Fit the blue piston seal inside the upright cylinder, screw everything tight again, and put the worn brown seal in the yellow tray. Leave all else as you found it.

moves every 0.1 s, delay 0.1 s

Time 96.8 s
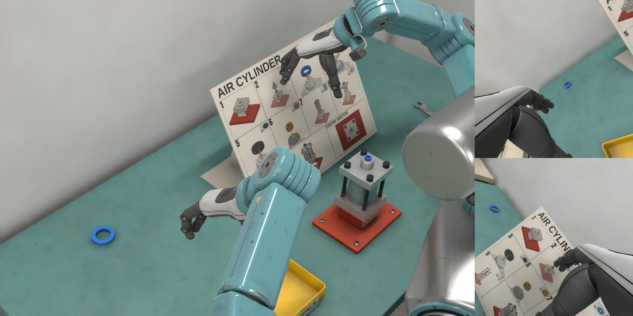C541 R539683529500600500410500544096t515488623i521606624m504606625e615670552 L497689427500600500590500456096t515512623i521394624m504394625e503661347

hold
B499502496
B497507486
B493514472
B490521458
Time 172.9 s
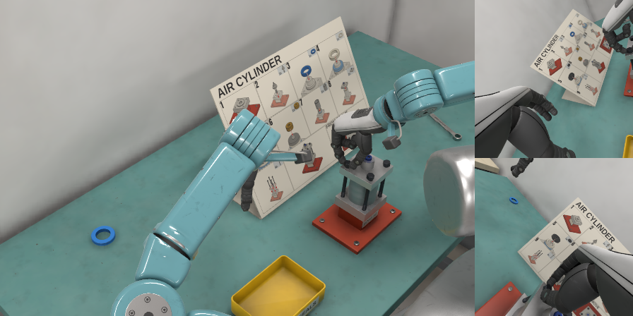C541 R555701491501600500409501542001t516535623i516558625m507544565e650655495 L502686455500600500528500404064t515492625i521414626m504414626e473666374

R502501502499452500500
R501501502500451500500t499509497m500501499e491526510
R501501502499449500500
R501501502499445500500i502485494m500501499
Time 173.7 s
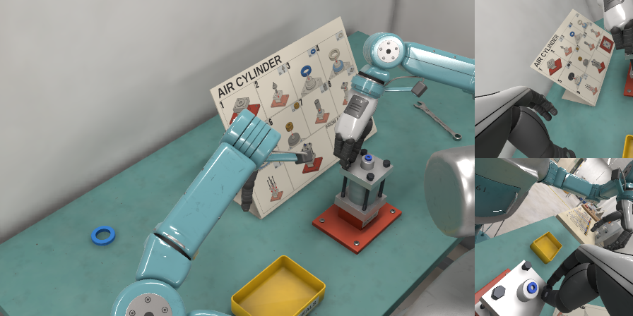C541 R556701491499600501457500410001t515536623i516559625m507545562e626672498 L502686455500600500528500404064t515492625i521414626m504414626e473666374

R500501502500458499500t499507498i502488496
R500500501500473499500t500503499i501495498
R500500501500487499500t501500500i500501500
R500501501500514499500t501499500i500501500e513499506
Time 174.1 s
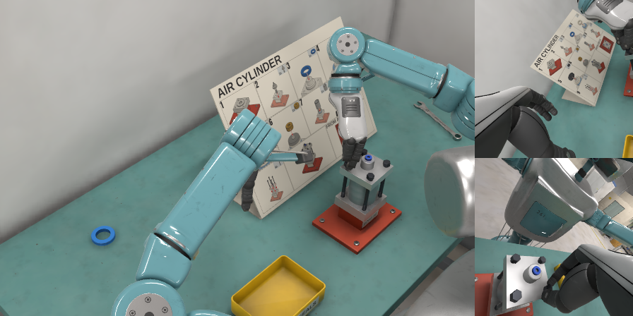C541 R556701491499600500506500400002t515535623i516559625m507545562e614671493 L502686455500600500528500404064t515492625i521414626m504414626e474666374

R500501501500542499500t500498500i500501500
R501500501500558500500t500497500i500502500e563498520
R501499501500562501500
R501499500499562501500t500499500
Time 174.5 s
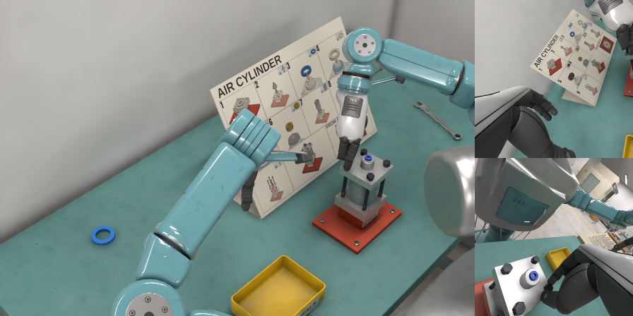C541 R556701492500600501461501408006t515533623i516563626m507545562e627671498 L502686455500600500528500404064t515492625i521414626m504414626e473666374

R500500500498561501500e551483500
R500500500499557501500
R500499499499553501500e528467488
R500499499499551501500
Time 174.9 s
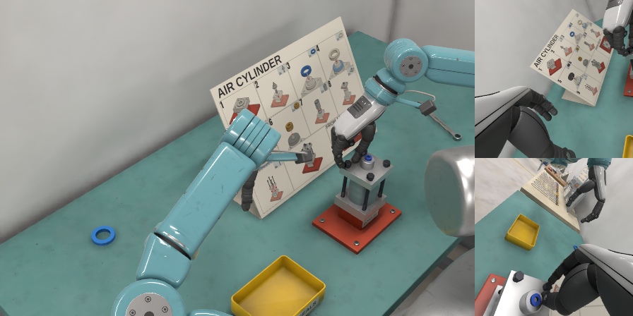C541 R556701492501600501405502469007t515532623i516563626m507545562e648664499 L502686455500600500528500404064t515492625i521414626m504414626e473666374

R501500499499550501500
R501501499500550501500e494463481
R500501499500553501500
R499500500500557501500
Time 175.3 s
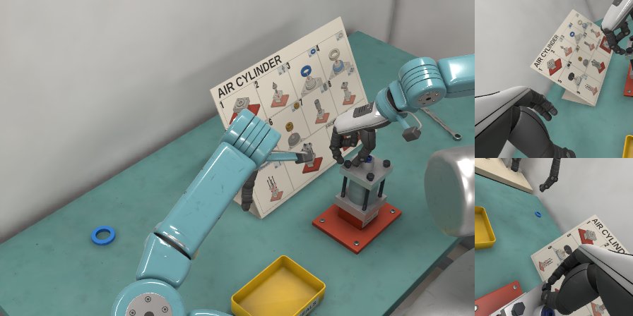C541 R556701491501600500408501539005t515534623i516563625m507545562e650649492 L502686455500600500528500404064t515492625i521414626m504414626e474666374

R499500501500560500500t500498501i499501500m500499505e456469473
R500500501501562500500t500497501m500499504
R500499500501562500500m500499507e445492480
R500499500501562499500
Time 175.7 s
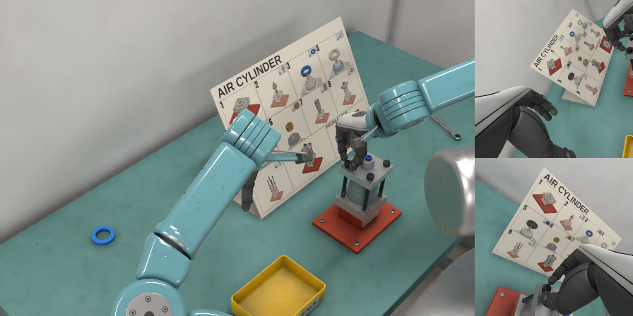C541 R556701492500600499468501595008t515531624i515564626m507544566e635637481 L502686455500600500528500404064t515492625i521414626m504414626e473666374

R500501500500562499500m500500505
R499501499500563499500t500501500i500499500m499500505
R499501499500557500500t500501500i501494500
R500501499500548499500e468527500
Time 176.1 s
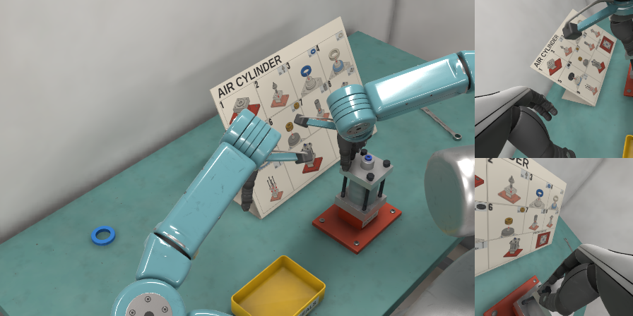C541 R556701492500600500563500578009t515530624i515564626m506543573e610641474 L502686455500600500528500404064t515492625i521414626m504414626e474666374

R500501499500533499500t500502499i500498499
Rt500508498i500495498m500500499
R500500499500503500500t500502500i500499500m500501500
hold
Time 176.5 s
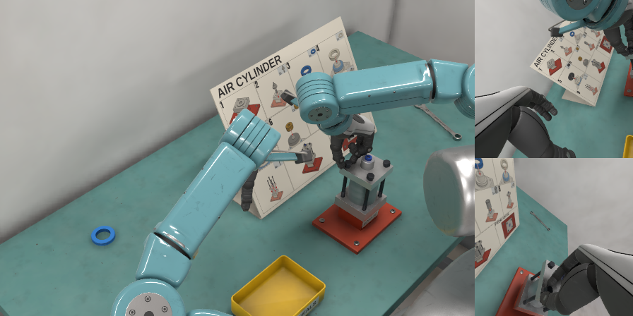C541 R556701492500600500588500548004t515532624i516558625m506543574e604647474 L502686455500600500528500404064t515492625i521414626m504414626e473666374

Rt501505498i501495498m500500499
R500500500500495500500t501511497i502489496m500500497e504501504
R500500500500474500500t501512496i502489496e515488502
R500499501500452500500t501512496i502489496m500500497e530475501
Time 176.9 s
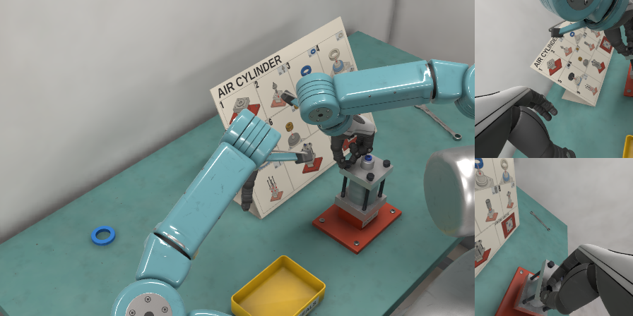C541 R556701491500600500584500554002t516534624i516557625m506544572e607645475 L502686455500600500528500404064t515492625i521414626m504414626e474666374

R500499501500441500500i502488496m500500497
R500500500499439500500t501512496m500500497
R501500500499440500500m500500497
R501499500500440500500i501489496m500500497
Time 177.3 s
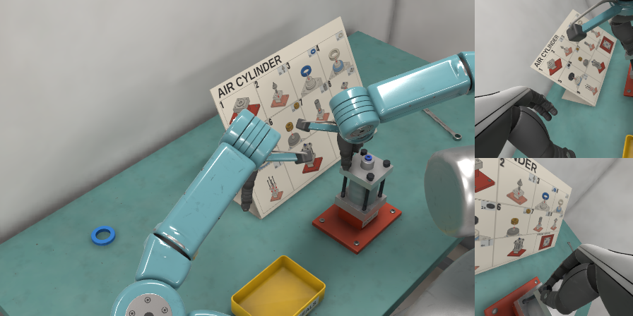C541 R556701491500600500527500596002t516534624i517556625m506544569e619640479 L502686455500600500528500404064t515492625i521414626m504414626e473666374

R501500500500439501500
R501500500499440501500m500500497e552522524
R501500500499442500500
R501500500500444500500t499511497m500500497
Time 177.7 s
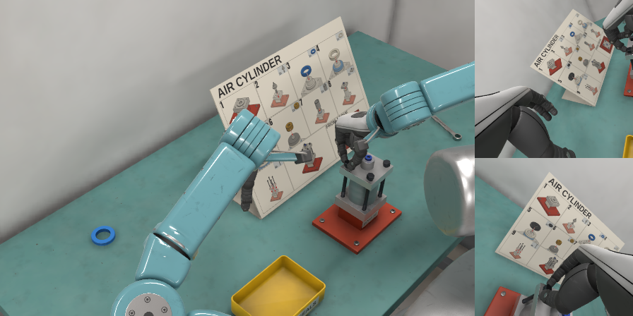C541 R555701491500600500443500582002t517534623i516557625m506544566e641645490 L502686455500600500528500404064t515492625i521414626m504414626e473666374

R502500501499447500500
R502500501499450500500e515528512
R501500501499451500500e505525510
R501500501499451500500
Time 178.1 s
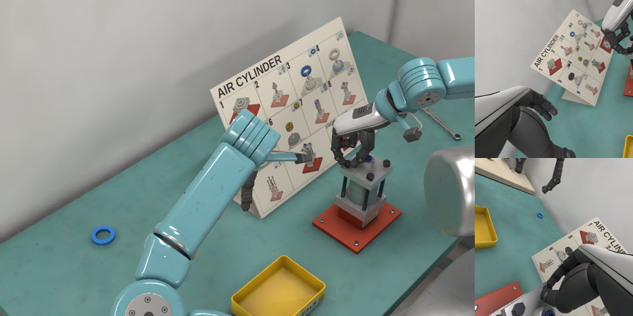C541 R555701491501600501402500519001t517535623i516558625m506544563e651658496 L502686455500600500528500404064t515492625i521414626m504414626e473666374

R501500502499450500500t499509497i502486495m500501500
R501501502499446499500e468525507
R501501502499442499500
R501501502499439499500e447511495
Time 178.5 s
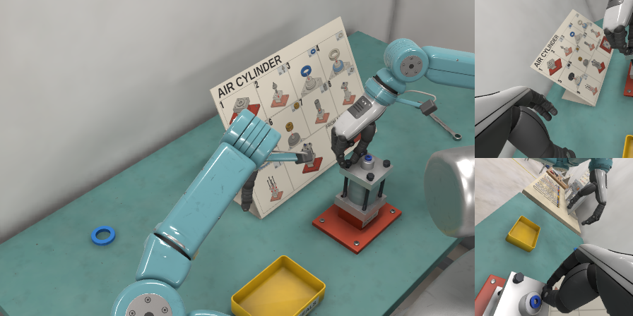C541 R556701491500600501414501448001t516535623i516558625m506545563e644668500 L502686455500600500528500404064t515492625i521414626m504414626e474666374

R501501502499441499500
R501501501499450499500
R501501501499461499500t500507498i502489496
R501501501499475499500t500502499i500496499
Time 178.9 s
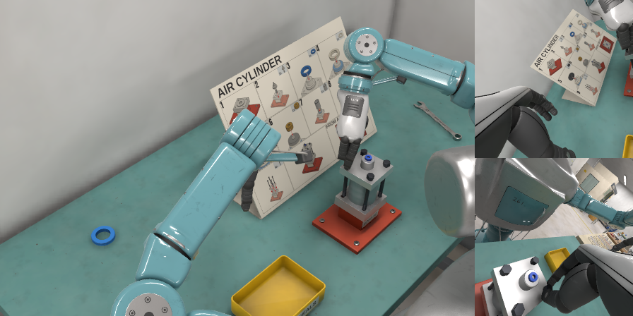C541 R556701491499600500485500401001t515536623i516558625m506545563e618672495 L502686455500600500528500404064t515492625i521414626m504414626e474666374

R500500501500491499500t501500500i500501500
R500497501500518499500t501499500i500501500e518495506
R501493501500542499500t501498500i500502500
R502488501500554500500t500497500i500502500
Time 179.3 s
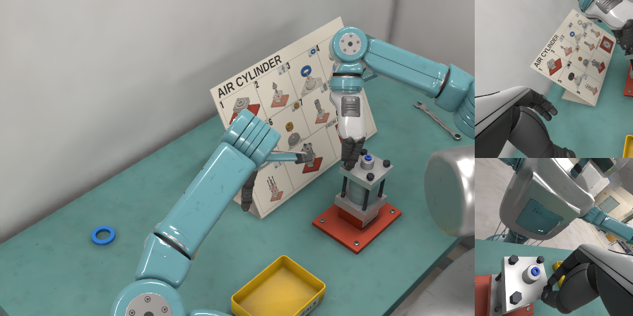C541 R556700491500600500482500402004t515534623i516561626m506545563e623670496 L502686455500600500528500404064t515492625i521414626m504414626e473666374

R502486502500557501500e557489510
R503487503499557501500i500503499m500500502e554485504
R506490505499557501500t500498501m500498504e552481498
R507494506499557501500m500499507e544478493
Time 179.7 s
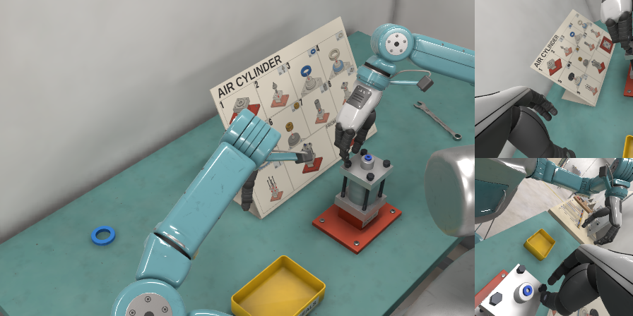C541 R557695493501600501417501445008t515532623i516563625m506545564e645664499 L502686455500600500528500404064t515492625i521414626m504414626e473666374

R507497506499557501500m500500505e536475489
R507499506499556501500t500499500m500501504e522471486
R507500507500556501500i499499501m500500502e511467483
R507500507500557501500m500500502e498466482
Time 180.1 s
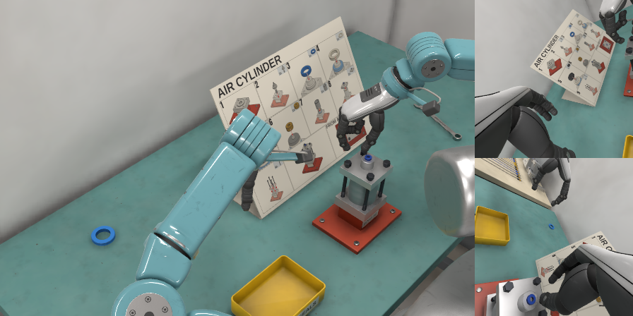C541 R559694495501600500401501513010t515530624i516565625m506544570e655656495 L502686455500600500528500404064t515492625i521414626m504414626e473666374

R507500507500557501500m500500502e485468482
R507500507500557500500m500500502e474470482
R507500507500557500500m500500502e465473482
R506500507500557500500e459477481
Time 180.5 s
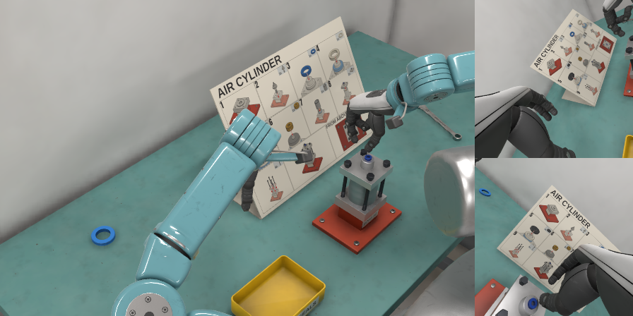C541 R563695498500600500442500581010t515529624i515564626m506544572e650643488 L502686455500600500528500404064t515492625i521414626m504414626e473666374

R506501506500557499500m500500501e455484482
R505504504500557499500e451492483
R503507502500557499500e449500486
R501510500500557499500e450508489
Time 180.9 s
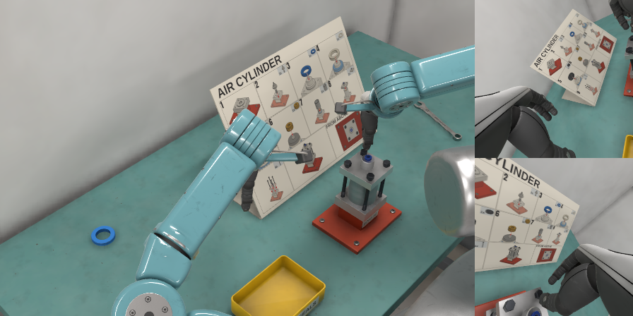C541 R565695501499600500529500596010t515529624i515564626m506544574e628636479 L502686455500600500528500404064t515492625i521414626m504414626e473666374

R500512499500556499500e453514492
R499512499500556499500e458520495
R499510499500554500500t500502500i501495499e465523498
R500507499500545500500t500504500i501494499e475520499
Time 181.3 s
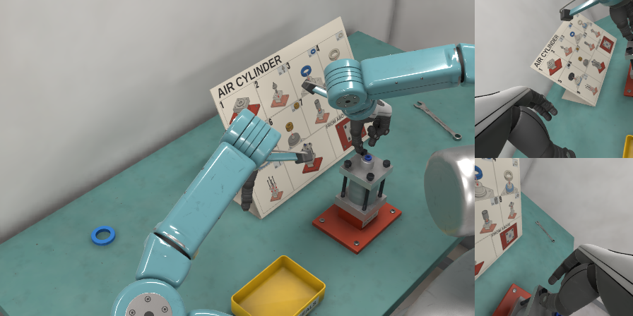C541 R565700501500600500590500544010t515529624i515564626m506544574e611643476 L502686455500600500528500404064t515492625i521414626m504414626e474666374

R500505500500533500500t500504500i501495500e482511496
R500502500500517500500t500504500e489504496
R500500500500506500500t500502499i500499499
R500501500t501506498i501493497m500500498
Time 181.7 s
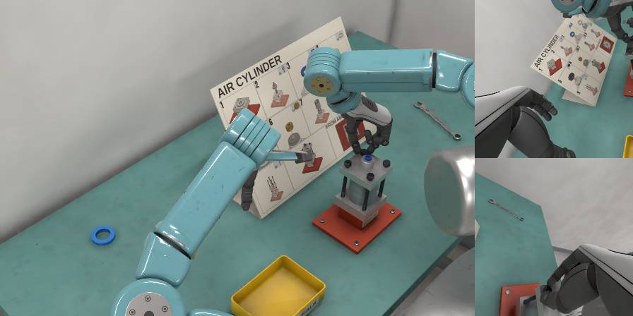C541 R565701501500600500600500505004t515533625i516559626m506544574e606646475 L502686455500600500528500404064t515492625i521414626m504414626e474666374

Rt501509497i501491496m500500497
Rm500500497
Rm500500497
Rt500509498m500500497
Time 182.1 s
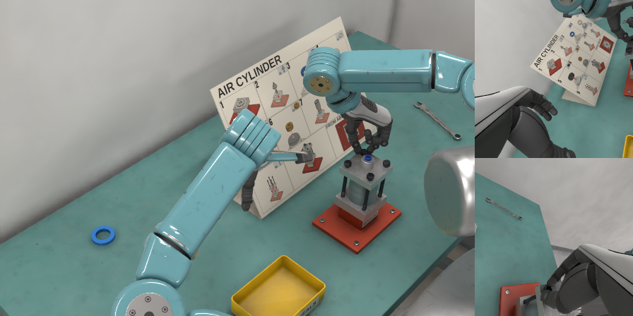C541 R565702501500600500600500504002t516534624i516558624m506544571e606647475 L502686455500600500528500404064t515492625i521414626m504414626e473666374

Rt500509497i501491497m500500497
R500499500m500500497
Rt500510497m500500497
Ri502490497m500500497
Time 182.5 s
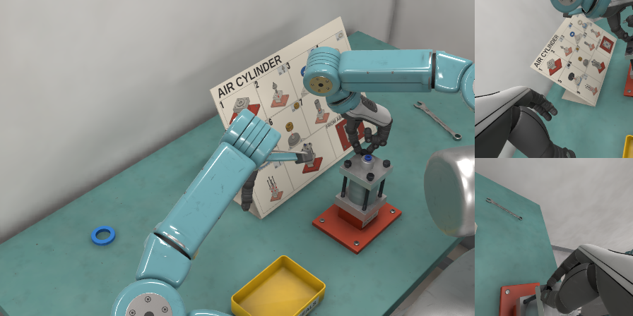C541 R565702501500600500600500504002t515534624i516558625m507544567e606646475 L502686455500600500528500404064t515492625i521414626m504414626e473666374

Rm500500497
Rt501511497m500500497
R500500499500486500500t501514496i502487495m500501498
R500500500500463500500t501515495i502486494e518487503
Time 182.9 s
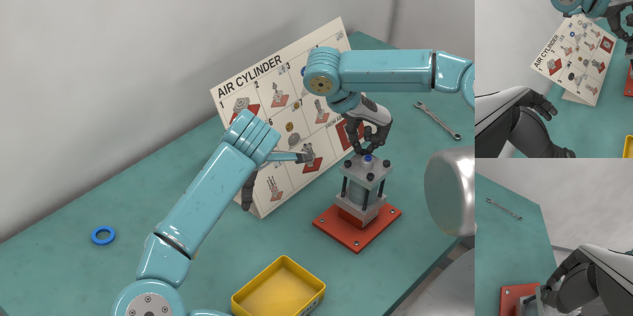C541 R565702501500600500599500511002t516534624i517557625m507545563e607646475 L502686455500600500528500404064t515492625i521414626m504414626e474666374

R500499500500445500500t501515495i502485494
R500500499500439500500t501516494
R501501498500438500500t500516494
R501502498499437499500t498508497i501495498e550496519
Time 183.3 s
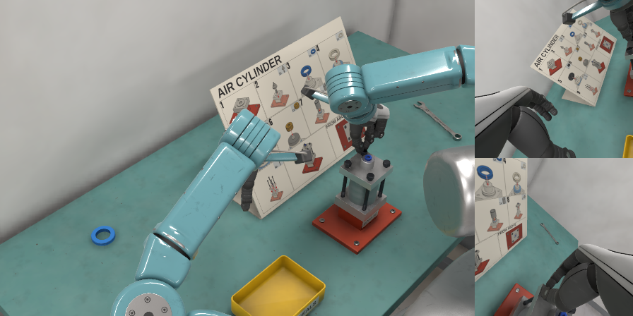C541 R565701501500600500568500574000t518539622i517553623m507545563e617640477 L502686455500600500528500404064t515492625i521414626m504414626e473666374

R501503499499437499500t498507498i501494498m500499501
R502503499499438500500t498507498i501492498
R502503499500438500500t498508497i501492497e558517520
R502504500500437500500t498509497i501490496
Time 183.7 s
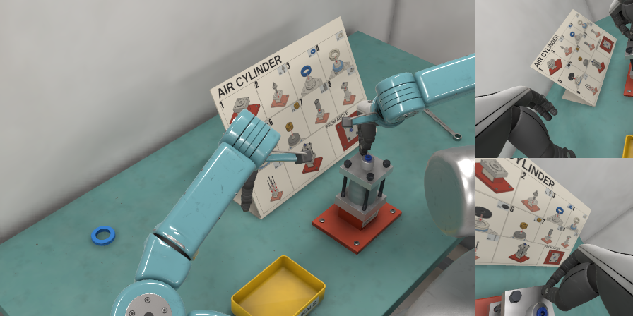C541 R564700501500600500474500596000t519540622i517552624m507544564e644642487 L502686455500600500528500404064t515492625i521414626m504414626e473666374

R502504500500440499500t498510496i502490495e548530517
R503504500499444499500e538531514
R502504501499447499500e527530512
R502504501500449500500m500501499e516536514
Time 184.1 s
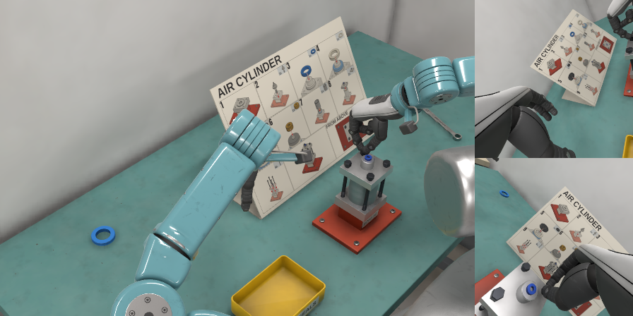C541 R565700501500600500416500554000t518541622i517553624m507544564e657651492 L502686455500600500528500404064t515492625i521414626m504414626e473666374

R502504501500450500500e502546519
R502504502499449499500e489544517
R502505502499446499500
R501505502500443500500
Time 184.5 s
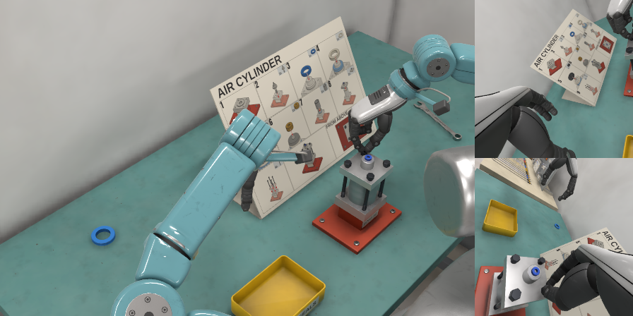C541 R565700501500600501403500474000t518541622i517554624m507545563e656669500 L502686455500600500528500404064t515492625i521414626m504414626e474665374

R501505502500440500500
R501505502499443499500
R501505501499453499500e453502498
R501504501500466499500t500507497i502489496
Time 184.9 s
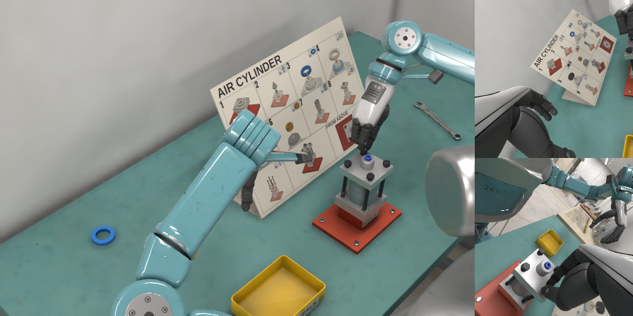C541 R565700501499600500449499414000t517542622i517554624m507545563e637673500 L502686455500600500528500404064t515492625i521414626m504414626e474666374

R501504501500480499500t499500500i500497499m500498503
R501504501500502499500t498491502i499506501m500498508
R501504502501531499500t498488503i498511502m499499509
R501504502501553499500t498488502i498512502e554498504
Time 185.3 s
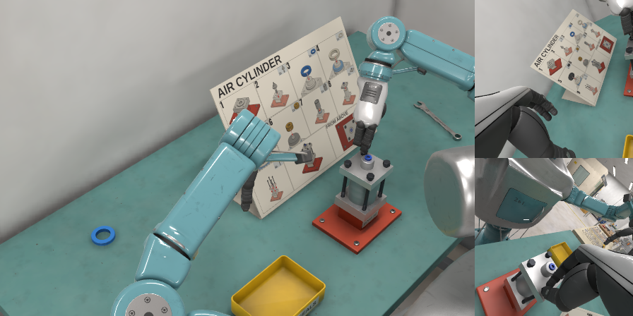C541 R565700501500600501448501415000t516535623i516556624m507543570e637673500 L502686455500600500528500404064t515492625i521414626m504414626e474666374

R500504501500561500500t499494501i498512502m500500504e556493500
R500501500499561501500t500498500i499507501m500500502e549487495
R500499499499557502500i500502500e538479491
R500499499499554502500i500498500
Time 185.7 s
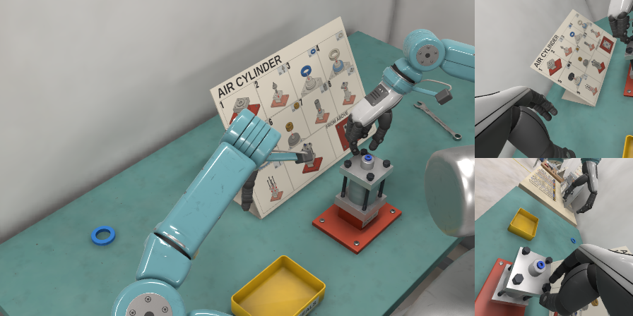C541 R565701501501600501404501474012t515529624i515568626m506543574e654670500 L502686455500600500528500404064t515492625i521414626m504414626e473666374

R500500500500552501500
R500500500500551501500i500498500e500473490
R499500500500553501500
R499500500500555500500i500499500
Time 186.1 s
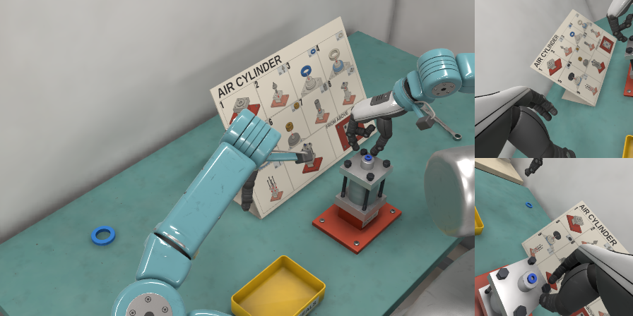C541 R565701501501600500417500555011t515529624i515565626m506544574e658657495 L502686455500600500528500404064t515492625i521414626m504414626e473666374

R499500500500557500500e463470489
R500500500500560500500
R500499500500562500500e447474483
R500500500500562500500e443479480
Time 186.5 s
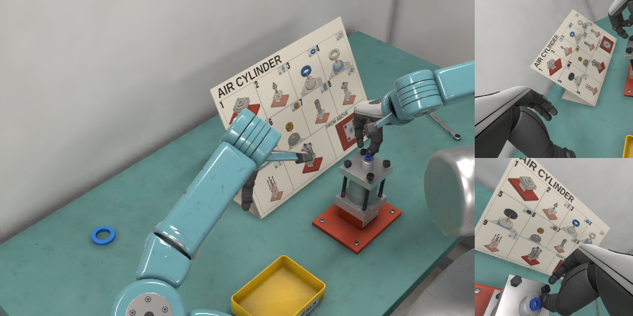C541 R565701501500600499486501599009t514530624i515565626m506544574e641646490 L502686455500600500528500404064t515492625i521414626m504414626e474666374

R499500499500562499500
R499501498500563499500e446499483
R500502499500563499500e450503482
R500501499500562499500e455506482
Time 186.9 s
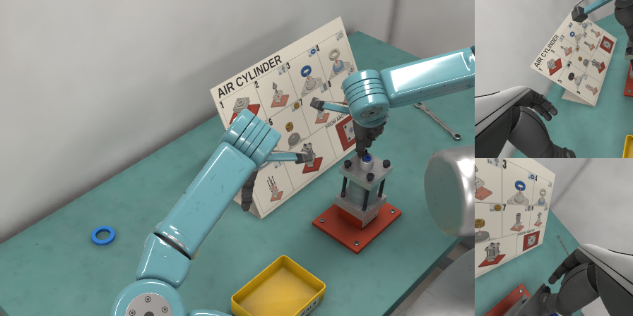C541 R565701501500600500569500572010t515530624i515565626m506544574e619643482 L502686455500600500528500404064t515492625i521414626m504414626e474666374

R500500499500558499500t500504501i500494500e462511486
R500501499500550500500e469507485
R499501500500535500500t500505500i501494500e478504487
R499499500500517500500t500503499i500496499
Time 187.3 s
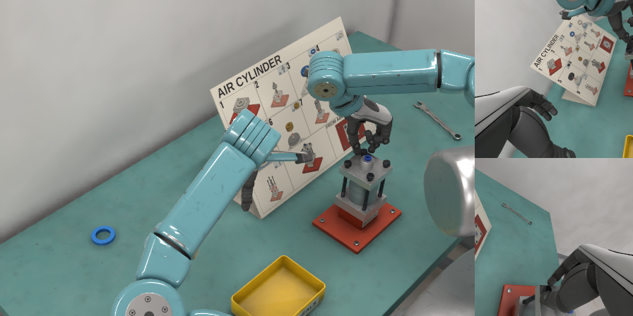C541 R565701501500600500600500509004t515533625i516560626m506544574e606646476 L502686455500600500528500404064t515492625i521414626m504414626e474666374

Rt500503499i500498499
R500501500500500500500
Ri500498499
Rt501508498i502491498m500500499
Rt502514496i503485495m500500497
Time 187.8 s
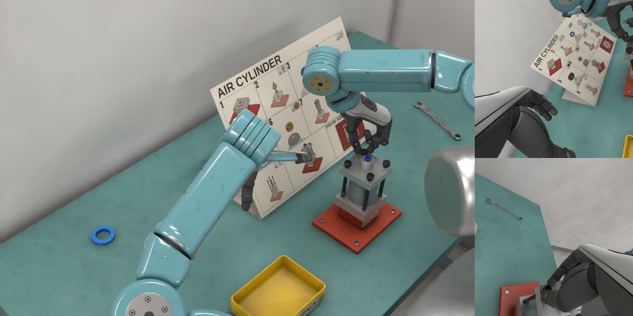C541 R565701501500600500600500505002t515534624i516559625m506544574e606647475 L502686455500600500528500404064t515492625i521414626m504414626e474666374

R501501500500489500500t502517494i503482493
R501501500500466500500t501514495i502485494m500500497
R500501501500446500500t501512496i501488496m500500497
R500501500500438500500t500508498i501493498m500500497
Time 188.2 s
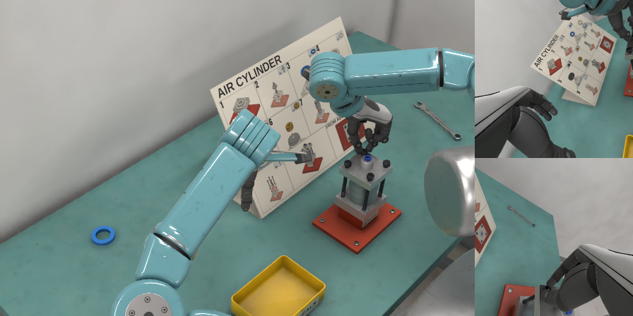C541 R565701501500600500589500545000t515535624i516557625m506544570e612641476 L502686455500600500528500404064t515492625i521414626m504414626e473666374

R500502500500437500500t501506498i501494498m500500497e545488514
R500502500500438500500m500500497e550498521
R501501500500438500500t500507498
R501501500500437500500t500509498i501493498m500500498
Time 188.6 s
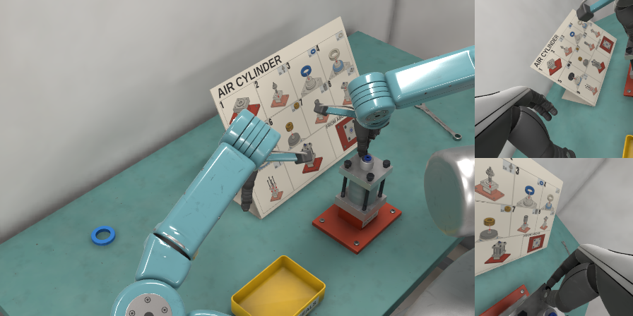C541 R565701501500600500520500598002t516534624i516557625m506544567e632639483 L502686455500600500528500404064t515492625i521414626m504414626e474666374

R501501500500437500500i501492498e558516520
R501501500499438500500
R501501500500440500500
R501502500500443500500t499507498m500501499e539529513
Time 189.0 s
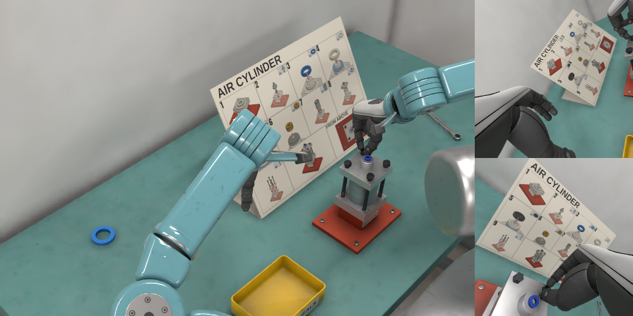C541 R565701501500600500437500578000t516536624i516558626m506544565e653648491 L502686455500600500528500404064t515492625i521414626m504414626e473666374

R501502500500446500500t498505499i501493498
R501502501500448500500t498503499i501494498e515535514
R501502501500448501500t499502499i501495498m500499502e504548520
R502502502499447500500t499502499i501496498m500499503
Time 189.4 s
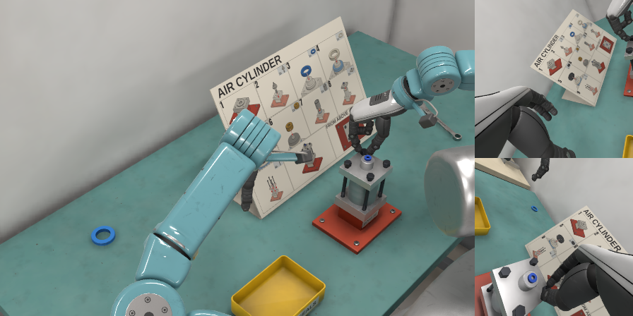C541 R565701500500600501401500513002t515535624i516558626m506545565e660662497 L502686455500600500528500404064t515492625i521414626m504414626e473666374

R502502502499445500500t499502499m500499503
R501501501500442500500m500499503
R501501501500440500500t499506498i501490497
R500502501499443500500t500508498i502487496m500500499
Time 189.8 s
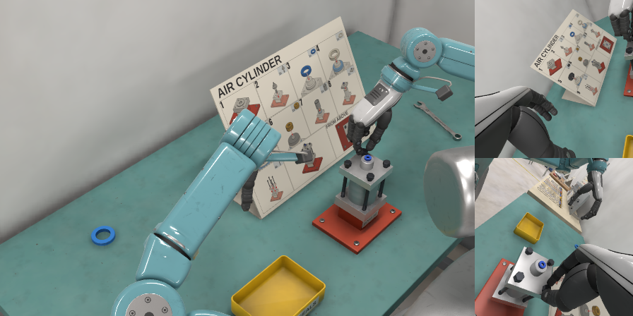C541 R565701501500600501423500436001t515536624i516560626m506543569e647672501 L502686455500600500528500404064t515492625i521414626m504414626e473666374

R500502501499453500500t501508498i502486496
R501501501500467499500t500504499i501493498m500500499
R501502501500481499500t500500499i500501500m500500501e479496496
R501502501500502499500t500499500i500502500
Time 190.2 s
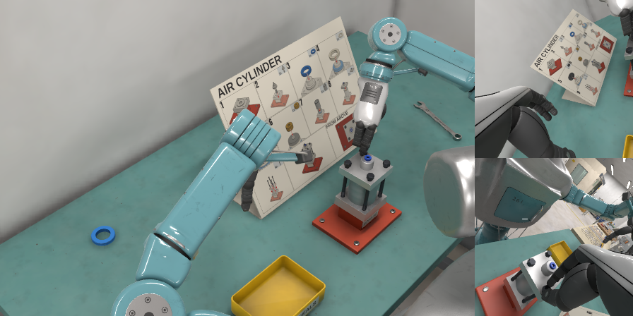C541 R565701501499600500462499407000t515536624i516559626m506544568e634674500 L502686455500600500528500404064t515492625i521414626m504414626e473666374

R501501501501531499500t500498500i500502500m500500501
R501501501501553499500t500498500i500502500
R501500500500561500500t500497500i499503500e556493500
R500499500500561501500t500497500i499503499
